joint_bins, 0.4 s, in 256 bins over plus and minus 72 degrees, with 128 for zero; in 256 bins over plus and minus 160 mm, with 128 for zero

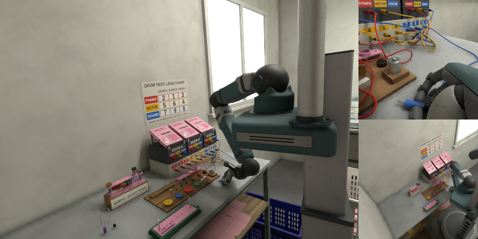R joints 35 97 126 -95 54, 326 -139 -3, 61 17 -77, 27 -96 0, 0, tips 18 36 105, 21 58 107, 6 45 64. Torso joints 806. Camera -76 733 527, 58 -79 -18, -81 -57 -10

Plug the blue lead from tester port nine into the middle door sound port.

131 119 137 129 130 0 127 122 132 126 132 133 128 129 126 128
